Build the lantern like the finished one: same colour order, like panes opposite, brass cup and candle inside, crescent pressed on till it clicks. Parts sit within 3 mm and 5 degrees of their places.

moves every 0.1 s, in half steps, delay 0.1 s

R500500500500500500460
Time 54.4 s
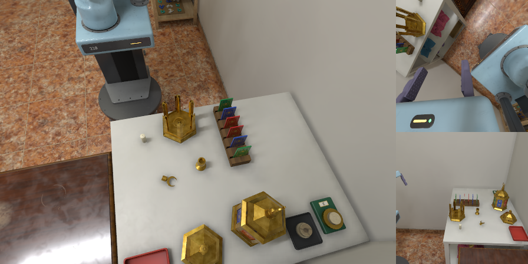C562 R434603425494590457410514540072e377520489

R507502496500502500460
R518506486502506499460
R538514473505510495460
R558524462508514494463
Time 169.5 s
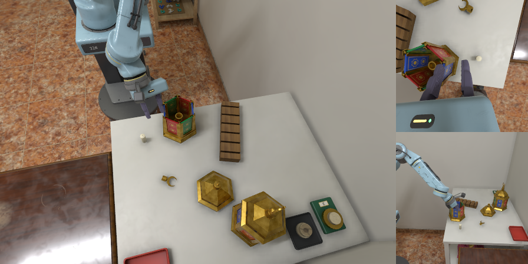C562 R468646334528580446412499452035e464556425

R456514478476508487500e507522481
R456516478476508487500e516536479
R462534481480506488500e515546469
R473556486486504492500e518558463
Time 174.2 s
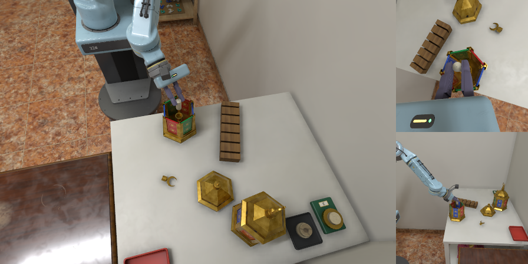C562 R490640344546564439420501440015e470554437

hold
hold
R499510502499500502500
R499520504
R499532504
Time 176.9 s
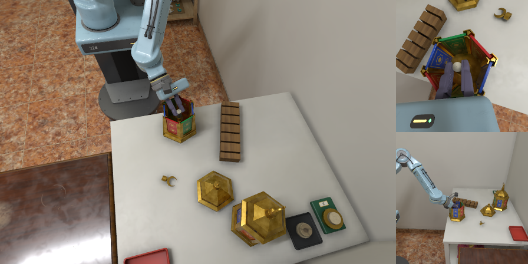C562 R490656345546564438420500440015e478567434

hold
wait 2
R500500500500500500510
R500500500500500500507
hold
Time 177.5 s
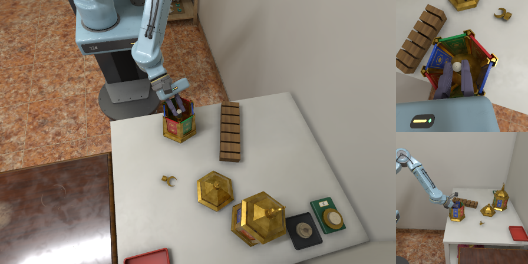C562 R490656345546564438420500440023e478567434

hold
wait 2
R498488499
R497470497
R497442497
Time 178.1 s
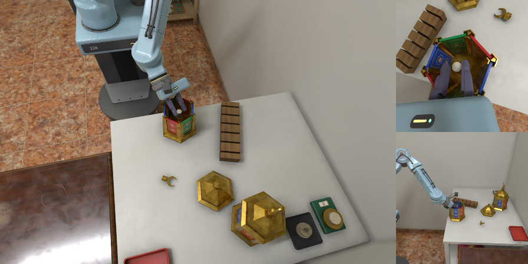C562 R490654345545564438420500440023e476564435

R497422495500498500506
R495428474500490500500
R492456446501480502500
R487496424501474502500
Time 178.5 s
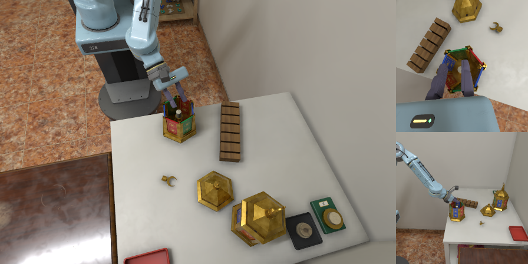C562 R489640341548564440423499437029e467555431

R486528415502470501500
R486548413502468501500
R484548415502470501500
R484548415500470500500
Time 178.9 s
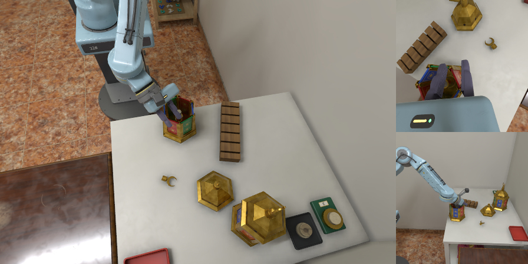C562 R486646323559566453439499421029e460566409

R484548413500470500500
R486548415502470501500e452592408
R486544422502470501500e450598418
R487544432500474500500
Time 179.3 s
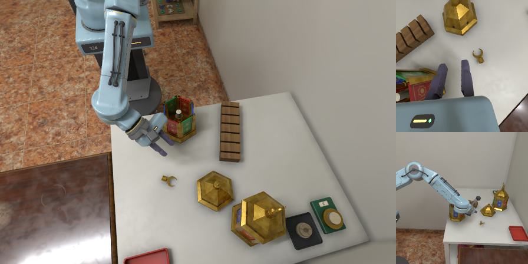C562 R483656304567567468458500409029e449585389

R489544441500480500500
R491546456500484500500
R496546478
R502534494
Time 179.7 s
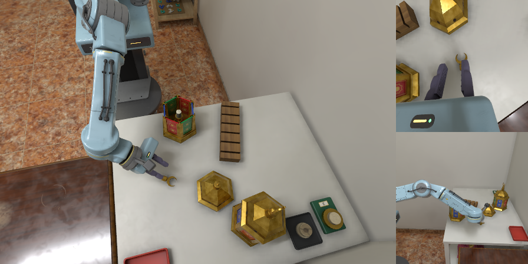C562 R480666293571567478471500404029e440602379

R502516501500500500500
hold
hold
hold
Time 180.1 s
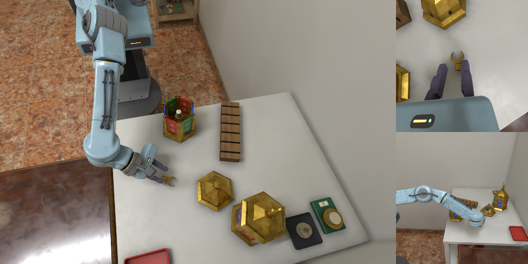C562 R481669293571567479471500404029e440604379

hold
R502512499
R504524499
R504532501
R503530503
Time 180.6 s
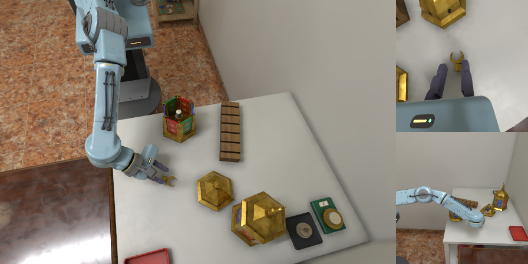C562 R481672293571567479471500404029e440607379

R505526505
R505522505
R503512505
hold
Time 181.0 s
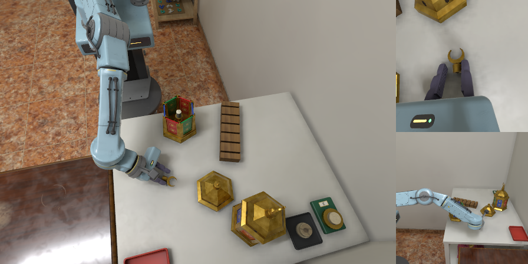C562 R482678294571567479471500404029e441610379

hold
hold
R500500500502500501471
hold
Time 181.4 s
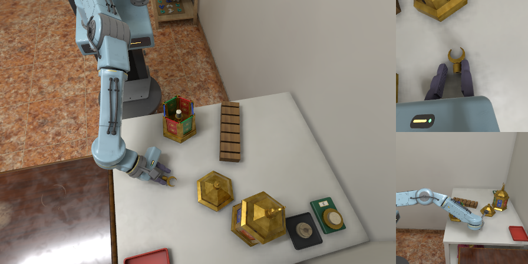C562 R482678294571567479471500404028e441609379

hold
hold
hold
hold
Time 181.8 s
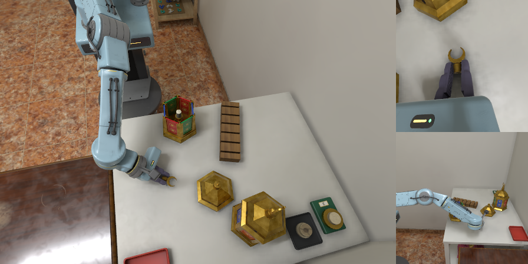C562 R482678294571567479471501404016e440610379

hold
hold
R499486502
R498472506
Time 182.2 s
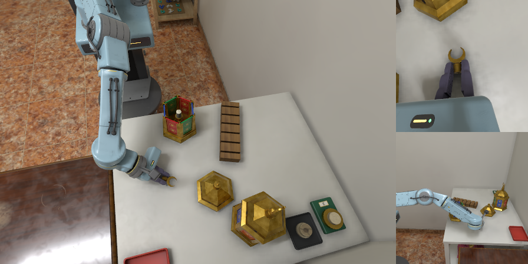C562 R482678294571567479471501404015e440610379

R490468528
R479476554
R474484572
R472496581500500500500
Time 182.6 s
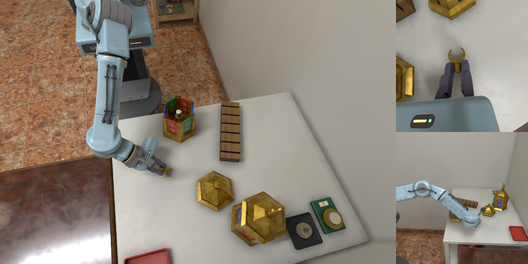C562 R478671304571567479471500404015e445594384

R477514568
R486534538
R495538509
R500524500
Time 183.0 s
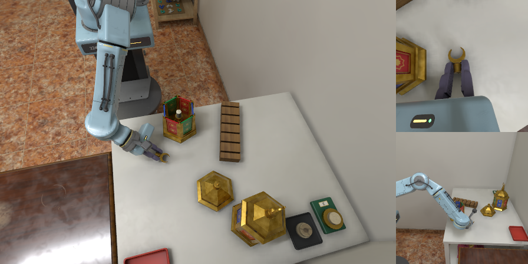C562 R475677313571567479471500404015e447591386

R500508500500500500510
R501502498500500500509
hold
hold
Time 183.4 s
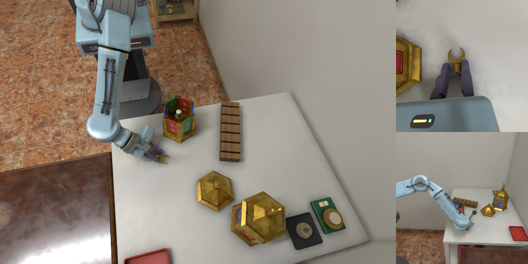C562 R475678313571567479471500404025e447591386

hold
R499500498
R497500495
hold
hold
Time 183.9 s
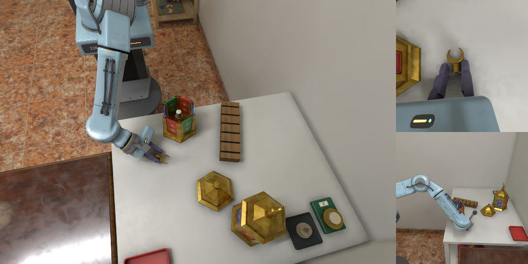C562 R475678312571567479471500404025e447592386

hold
R502486501
R507470496500502500515
R530456481499508498500
R556454463497516495500
